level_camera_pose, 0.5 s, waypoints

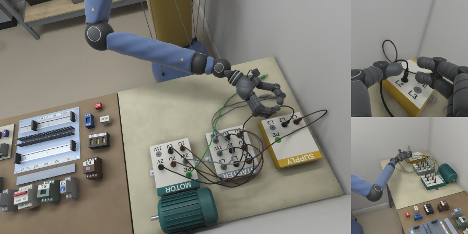R 319 714 330, 76 9 -65, -63 -16 -76, 23, tips 0 -23 159, 15 22 160, -15 22 160. Camera 846, -8 92 39, 100 9 0
R580679333576509435437484424023t500500500i500500500m500500500

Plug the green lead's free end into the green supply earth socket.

R578660347580537452483438423023
